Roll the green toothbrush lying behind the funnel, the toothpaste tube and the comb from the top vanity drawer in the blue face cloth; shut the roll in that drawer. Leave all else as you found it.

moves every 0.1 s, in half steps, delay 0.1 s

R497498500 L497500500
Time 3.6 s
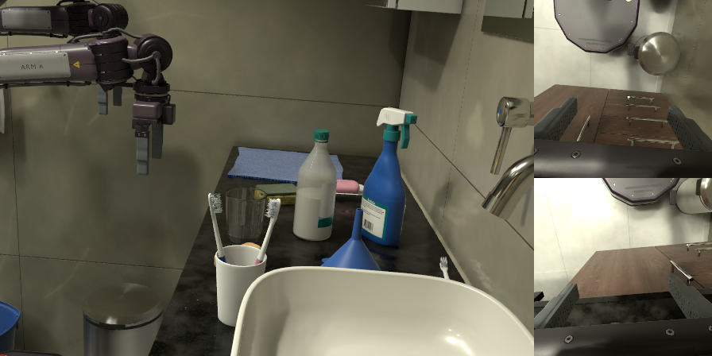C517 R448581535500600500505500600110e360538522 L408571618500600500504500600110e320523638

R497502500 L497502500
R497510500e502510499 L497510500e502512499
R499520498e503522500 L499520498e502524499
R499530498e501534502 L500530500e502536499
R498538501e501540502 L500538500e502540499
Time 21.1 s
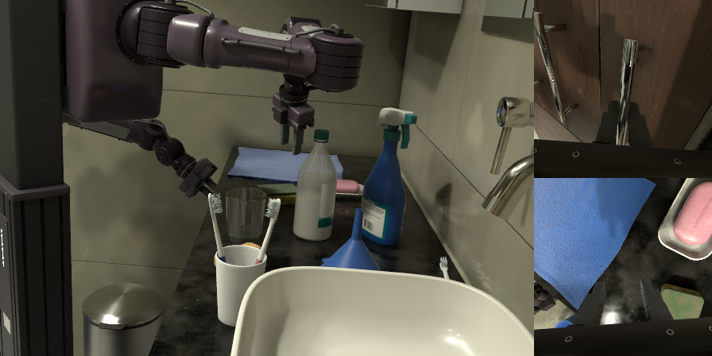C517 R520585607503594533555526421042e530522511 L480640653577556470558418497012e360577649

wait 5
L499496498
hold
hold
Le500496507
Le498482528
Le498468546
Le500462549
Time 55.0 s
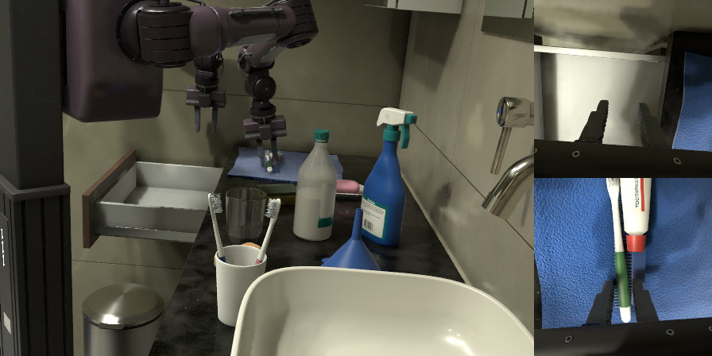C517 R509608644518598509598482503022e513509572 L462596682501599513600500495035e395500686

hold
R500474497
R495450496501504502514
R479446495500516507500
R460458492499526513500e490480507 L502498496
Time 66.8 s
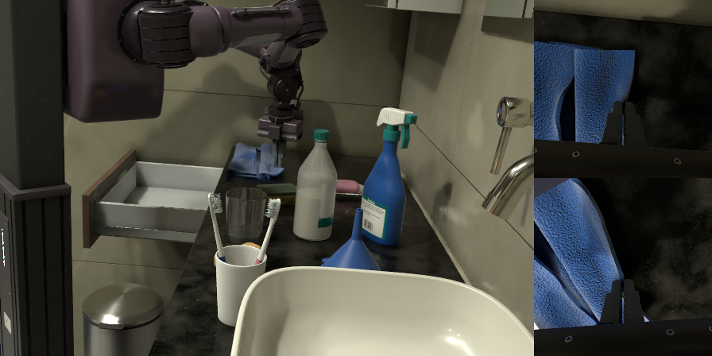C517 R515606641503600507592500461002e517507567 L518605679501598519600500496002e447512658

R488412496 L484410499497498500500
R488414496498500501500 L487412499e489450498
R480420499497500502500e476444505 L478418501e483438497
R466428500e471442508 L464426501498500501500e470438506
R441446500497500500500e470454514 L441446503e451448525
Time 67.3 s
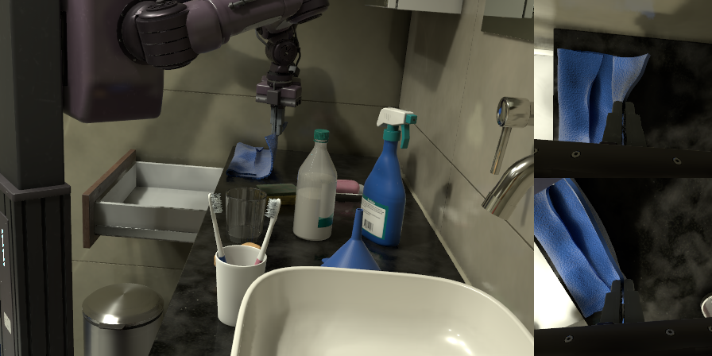C517 R512583641502600506592500461002e515494565 L514583679501598518600500496002e440497662

R421468502e469468519 L421468502497500500500e436464541
R414488503497500500500e471484525 L412488504496500501500
R414502503497500502500 L412502504496500501500
R418516502 L416516503
R421528500497498500500 L421526502497500500500
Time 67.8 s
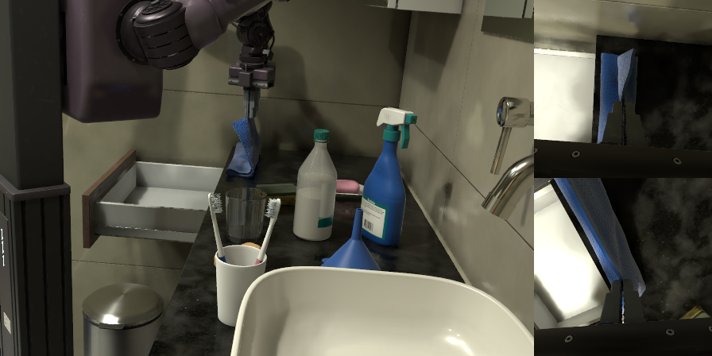C517 R492575642502600504592499461002e508486569 L494575680501599515600499496002e421487673

R426538499 L424538500499500498500
R431548500500500497500 L430548501500500497500
R443560499501500494500 L441560500499500496500
R456570497500500493500 L456570500498500494500
R473578497500500493500 L473576500500500493500
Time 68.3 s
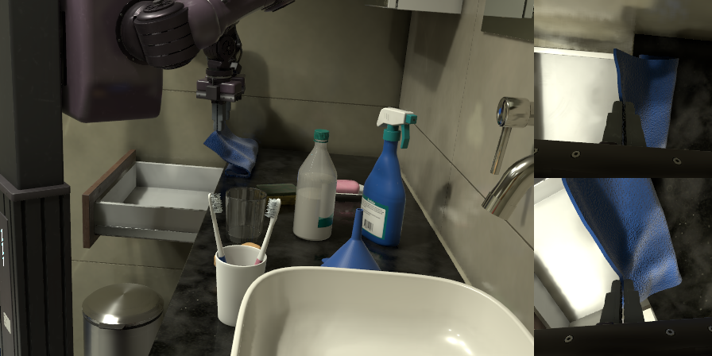C517 R473587643505600503592497462002e502492579 L474587681504599514600497496002e404493682

R486578498501500494500 L486578498501500494500
R495566496501500494500 L495566496501500494500e498546511
R501546494501500494524 L500546497501498494524e497544510
R501524494 L499522498e495528506
R500506497
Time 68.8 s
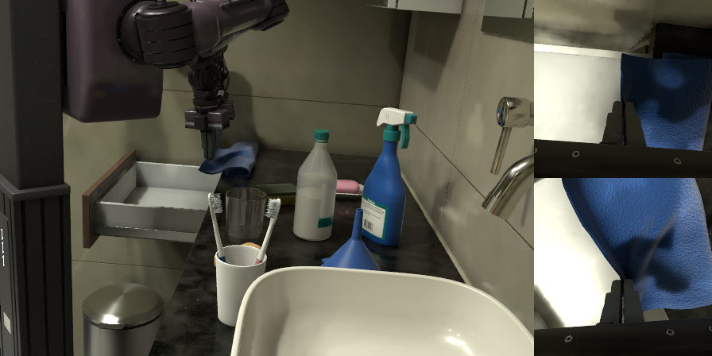C517 R469606643510599503592492462002e497502586 L471606681509599513600492496002e400504686

hold
L499498496
hold
R498496497500500503510 L498496497501500502510
R486484498500500507500 L486484498500500507500
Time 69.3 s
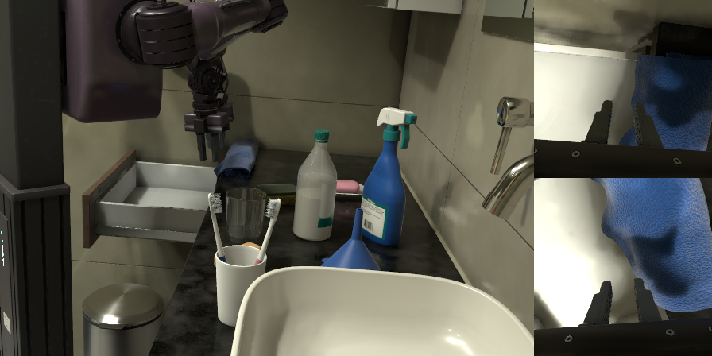C517 R469607643511599503592491462026e497503586 L470607681509599514600491496026e399505686

R477468499501500512500 L479468498501500512500
R486446498501500512500 L483446497501500512500
R497436495501500509500 L495436496501502509500
R500456497 L502456496
L500484497
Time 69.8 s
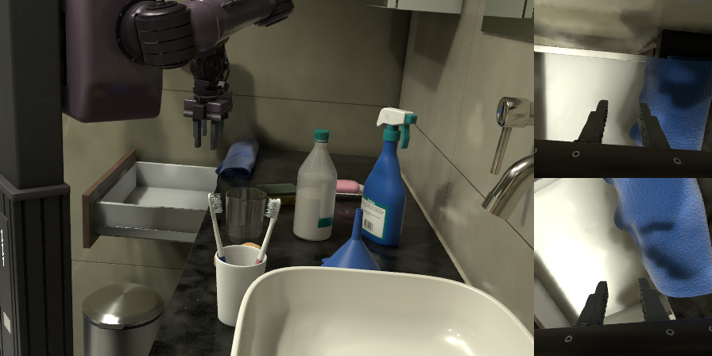C517 R466597643502600504592499462036e501499582 L467597681502599514600499496036e399500685

hold
hold
hold
R501498494
L501498494
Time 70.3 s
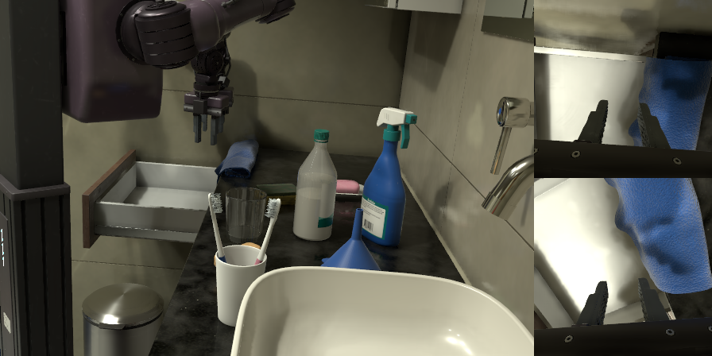C517 R466595643502600504592500462036e501498582 L467595682501599514600500496036e400500685

L504498495
L502498496
hold
hold
R516468488500504500500
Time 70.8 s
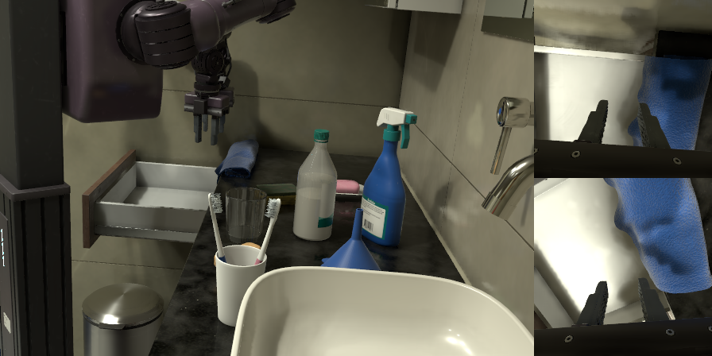C517 R466595643502600504592500462036e501498582 L468595681501599514600500496036e400500685

R541442481501506502500
R569442480503508500500
R590458482503510500500
R603472486501510502500
R608482490501510502500
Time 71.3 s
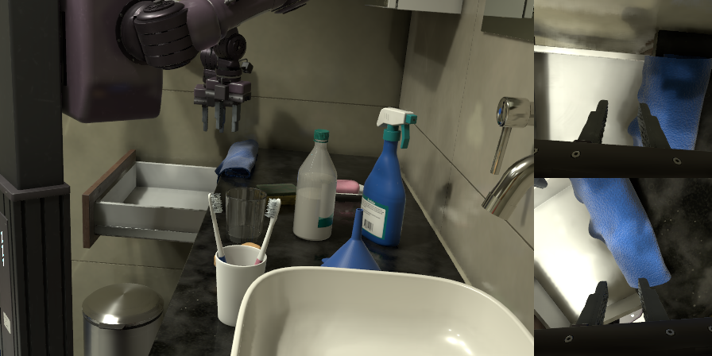C517 R483583639502600505589501455036e509492572 L468595681501599514600500496036e400500685

R606486491503512500500
R605486489503512500500 L503498493498500501540
R605486489503510500500 L525494473493500500540
R607486488503510500500 L550490452486500500540
R610486488503512500500 L563490440483498500540e563498482
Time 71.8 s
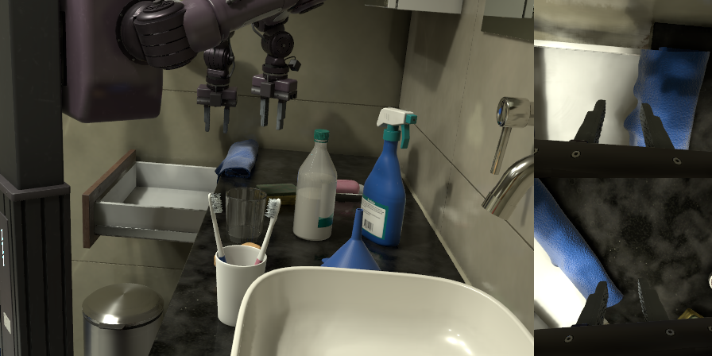C517 R512579637501600507585503447036e516491561 L471594678501599510600500496049e402500685

R605488489503512500500 L566494438484498502540
R591492490503510500500 L560502443490500500538
R570498492 L549508451
R538498495500504500500 L526506471
R510498497 L507500490500500500500
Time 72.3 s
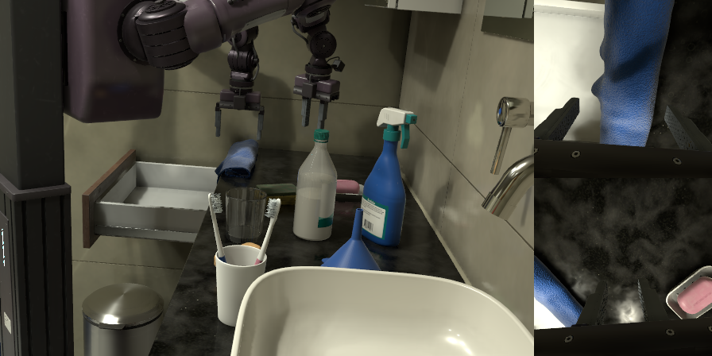C517 R537578635500600509580505440036e519492557 L487595663500600501600500496108e418501680

hold
hold
hold
L499500498
hold
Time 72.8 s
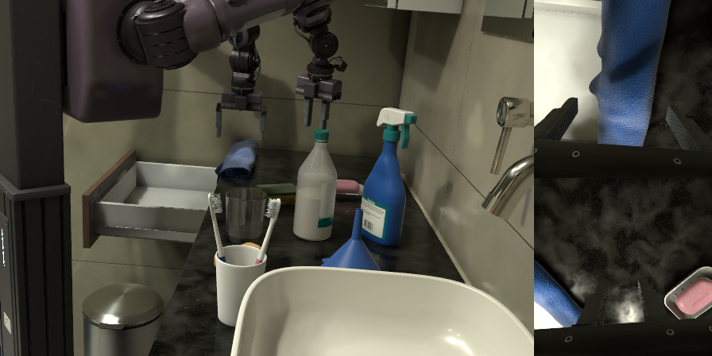C517 R537578635501600508579505439036e519492558 L488595663500600501600500496108e420501679

hold
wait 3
L498498501
L497498502
hold
hold
